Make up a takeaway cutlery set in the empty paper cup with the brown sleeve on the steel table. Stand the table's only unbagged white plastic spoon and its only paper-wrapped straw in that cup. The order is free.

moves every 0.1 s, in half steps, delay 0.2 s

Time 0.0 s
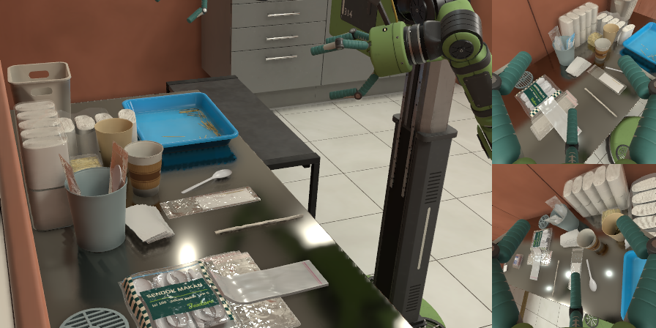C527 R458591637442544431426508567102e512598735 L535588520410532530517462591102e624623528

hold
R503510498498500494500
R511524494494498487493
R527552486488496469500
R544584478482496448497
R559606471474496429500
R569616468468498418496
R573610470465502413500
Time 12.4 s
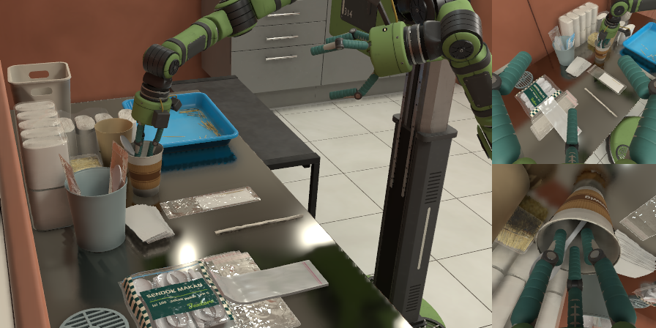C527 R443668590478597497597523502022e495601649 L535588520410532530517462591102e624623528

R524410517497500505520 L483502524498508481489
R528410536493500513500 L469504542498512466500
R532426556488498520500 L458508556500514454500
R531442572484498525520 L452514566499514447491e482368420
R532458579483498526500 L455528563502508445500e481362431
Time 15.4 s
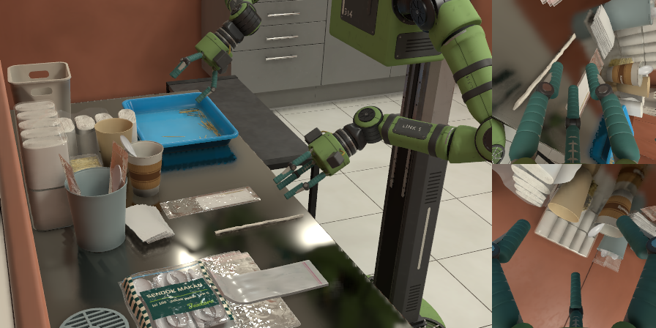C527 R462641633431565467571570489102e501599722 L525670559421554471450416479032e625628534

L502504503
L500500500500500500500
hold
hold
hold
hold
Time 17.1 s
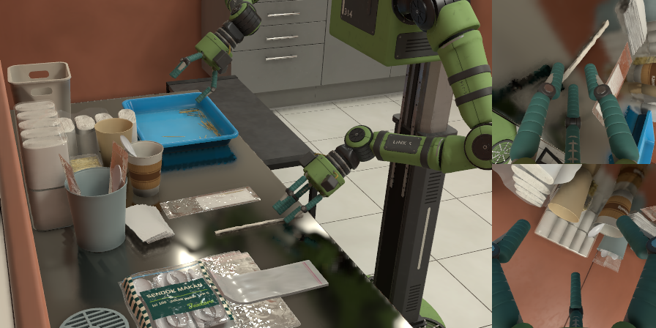C527 R462641633431565467571570489102e501599722 L525686560426560470444420478025e623633539

L500510500
L500506500
L500506500502500499494
L501506502
hold
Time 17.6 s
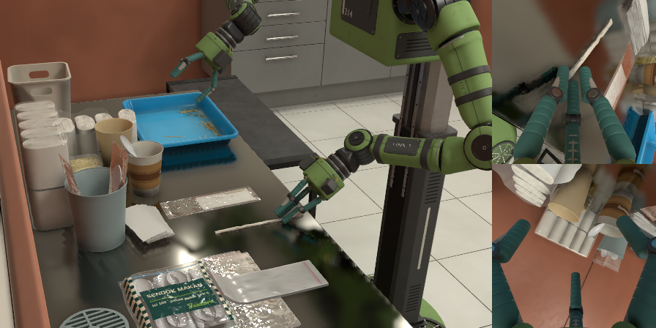C527 R462641633431564467571570489102e501599722 L525688560426560470445420478012e623634540

L503502500
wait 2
L503494500
L500482500
L496448501507498502500
L488416501519494505500e495480471
L477396506540484509500e488478466
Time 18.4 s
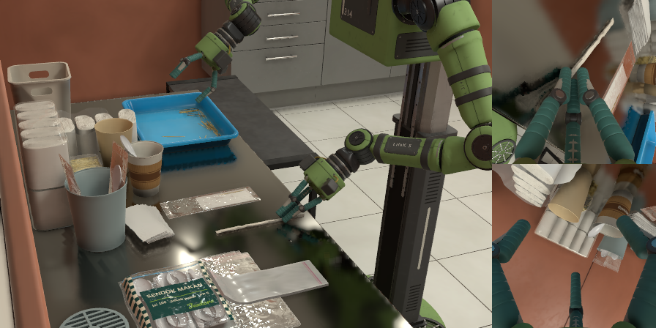C527 R462641633431565467571570489102e501599722 L525688560426560470444420477009e623634540

L462394510563476512500
L451402513577470513500
L448412515584468513500
L445418518587468510500
L443420522589466506500
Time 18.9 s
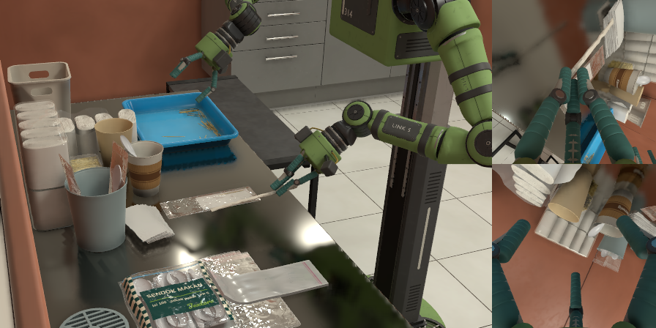C527 R462641633431565467571570489102e501599722 L520670561425563480452428449009e621630534

L436420525590466501500
L429418530589468496500
L422416536588470492500
L417414543587470488500
L410412548588472482500
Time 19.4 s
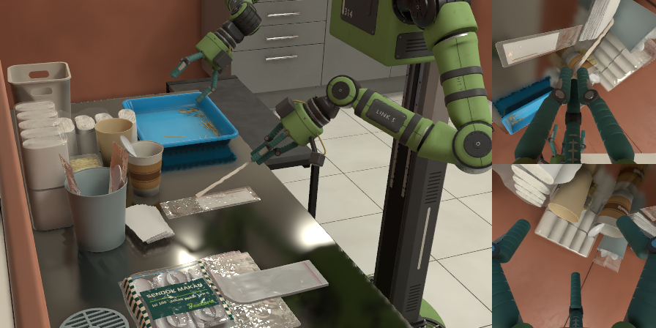C527 R462641633431565467571570489102e501599722 L508653565425566502472471408009e611633534

L405410554588472479500
L399408559587474475500
L397408560585476472500
L403412558576480471500
L416424551567484472500
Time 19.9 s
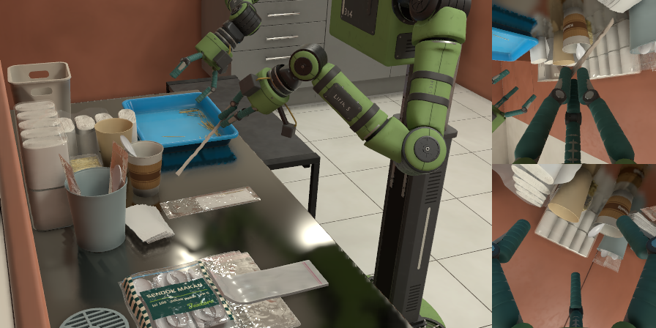C527 R462641633431565467571570489102e501599722 L490636574430566528493532406009e585638541

L437442540550488479500
L457460526534490486500
L478478515519494492500
hold
L498496501
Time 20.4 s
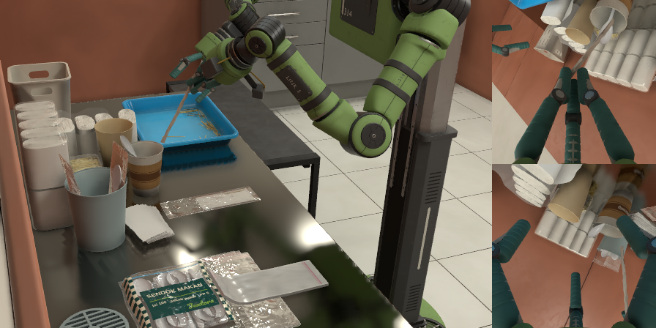C527 R462641633431565467571570489102e501599722 L474622584438561549512569428009e562633550

hold
hold
hold
L494514499
L486530498
L474558500
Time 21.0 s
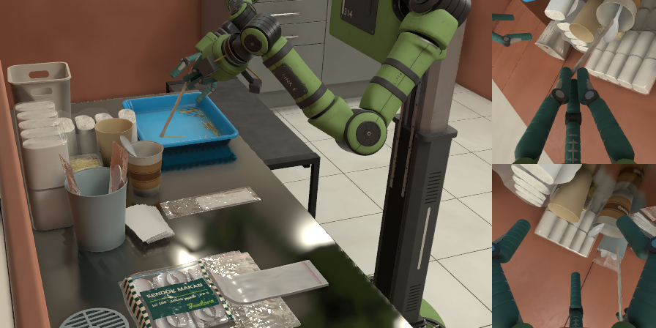C527 R462641633431565467571570489102e501599722 L473620585438560550514571431009e560633551

L464580500
L458598498
L455604497
L458600498
L460592498
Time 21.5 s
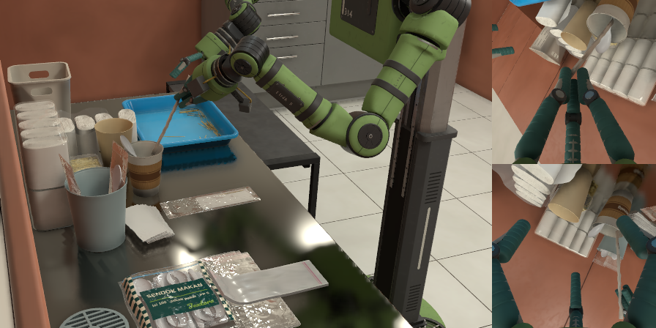C527 R462641633431565467571570489102e501599722 L467633585438560550514571431009e562635553

L466578499
L470566498
L477550500
L483538501
L489526499
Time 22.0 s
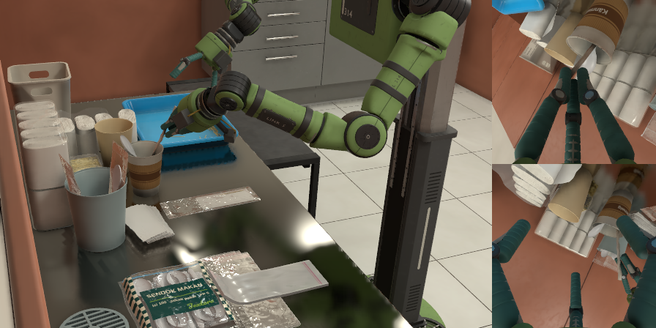C527 R462641633431565467571570489102e501599722 L460650584438560550514571431009e562637557

L492518499
hold
hold
hold
hold
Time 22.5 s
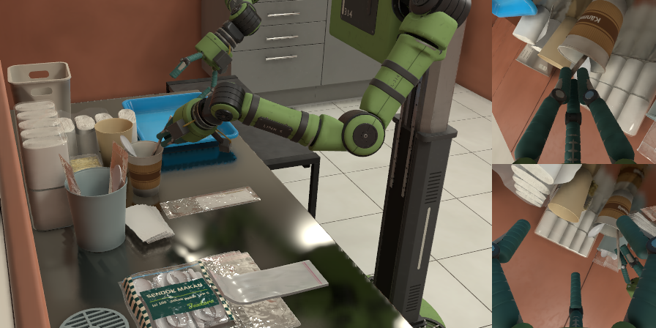C527 R462641633431565467571570489102e501599722 L458655584438560550514571431009e561637558

L500498500500500500512
hold
L500500500
hold
L505496496
L514488489
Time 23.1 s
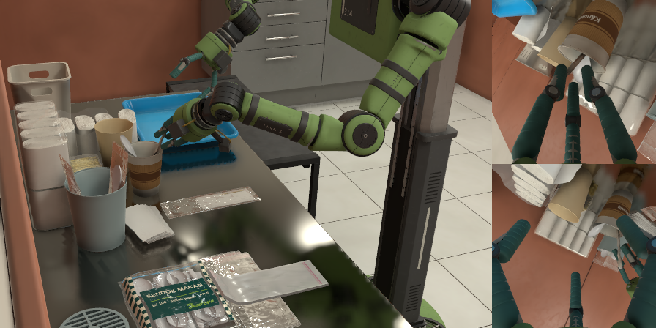C527 R462641633431565467571570489102e501599722 L458655584438560550514571431021e561637558

L531470475500500500504
L552450459
L561430452500500500540
L558418454500500500540
L542422469500500500540
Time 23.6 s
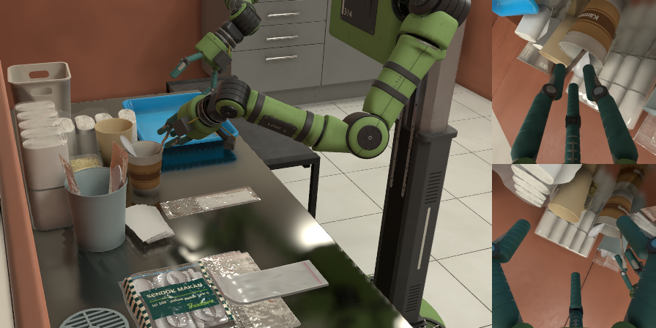C527 R462641633431565467571570489102e501599722 L461651581438560550514571431025e564637555

L522436483500500500540
L508458494500500500526
hold
hold
hold
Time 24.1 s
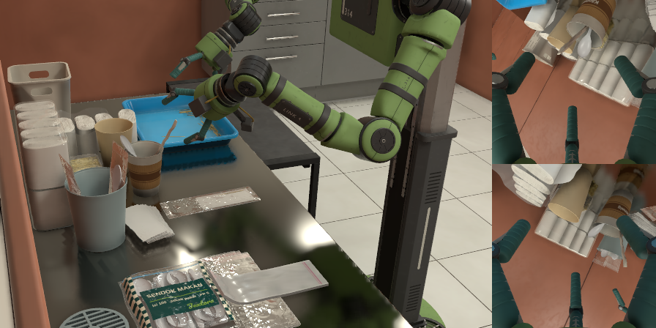C527 R462641633431565467571570489102e501599722 L469637575437560550514571431102e567636549

L500498500
hold
hold
hold
hold
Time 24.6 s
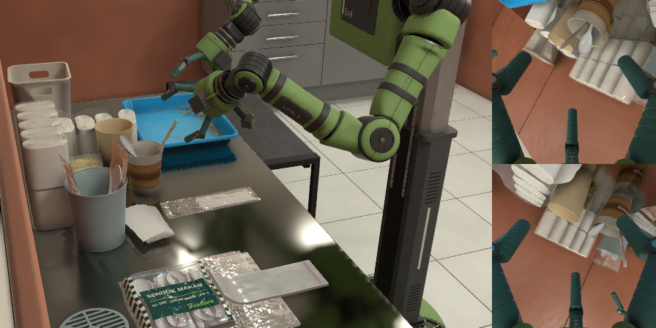C527 R462641633431565467571570489102e501599722 L469636575437560550514571431102e567635548

hold
hold
hold
hold
hold
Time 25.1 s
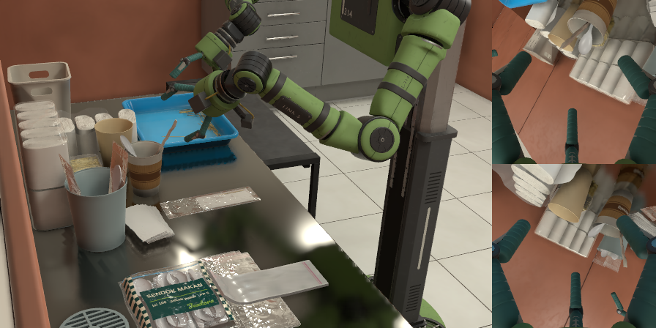C527 R462641633431565467571570489102e501599722 L469636575437560550514571431102e567635548

done
